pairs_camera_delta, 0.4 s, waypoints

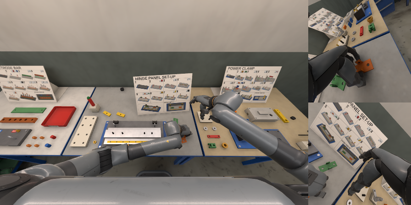R 264 42 632, 1 62 79, -26 -76 60, 96, tips 17 -13 122, 29 106 123, 6 107 125, -18 107 121. L 195 235 713, 0 61 79, -92 32 -25, 19, tips 17 -21 107, 26 -69 109, 6 -44 72, -13 -40 65. Base. Head 0 52. Camera 714, 0 -61 -79

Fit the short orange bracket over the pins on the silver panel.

R: position x=+0 y=+0 z=+0 rotation rx=+0.1 ry=+0.0 rz=-0.1 thumb thumb_x=+0 thumb_y=+0 thumb_z=+0 index index_x=+0 index_y=+0 index_z=+0 middle middle_x=+0 middle_y=+0 middle_z=+0 ring ring_x=+0 ring_y=+0 ring_z=+0 | L: position x=-8 y=-14 z=-18 rotation rx=+0.0 ry=-1.5 rz=-2.0 grip=-16 thumb thumb_x=+1 thumb_y=-8 thumb_z=-2 index index_x=+0 index_y=+8 index_z=-3 middle middle_x=+0 middle_y=+0 middle_z=-5 ring ring_x=+0 ring_y=+0 ring_z=-5 | base forward=+0 left=+0 turn_left=+0.0
